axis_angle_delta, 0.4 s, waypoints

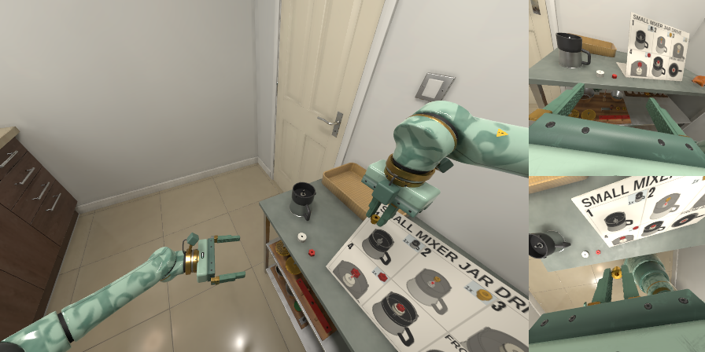R 398 -238 331, 1 -1 -100, -85 -53 0, 17. L 399 101 109, 27 -94 -20, -96 -28 1, 110. Base. Head 3 40. Camera 125 5 670, 76 4 -64, 5 -100 0

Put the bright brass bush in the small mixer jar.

right position: 0.1 0.9 -0.1; rotation: 0.12 0.01 0.99 2.8; gripper: 0.0
left position: 0.0 0.0 0.0
base: 0.0 0.0 0.0
head: 0.1 0.0
